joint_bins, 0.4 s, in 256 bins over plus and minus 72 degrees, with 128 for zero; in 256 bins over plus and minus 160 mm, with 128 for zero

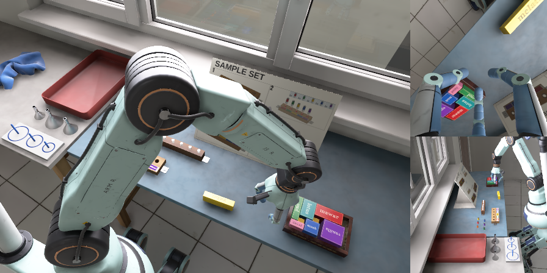R joints 54 21 108 18 47 -82, 269 -363 84, 5 5 -100, 96 27 6, 42, tips 0 -30 146, 24 14 146, -25 15 146. Torso joints 153. Base. Camera -130 -317 830, 57 24 -78, 41 -91 2

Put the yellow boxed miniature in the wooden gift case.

112 111 153 123 116 159 85 128 127 128 130 129 128 127 128 128 128 128 128 128
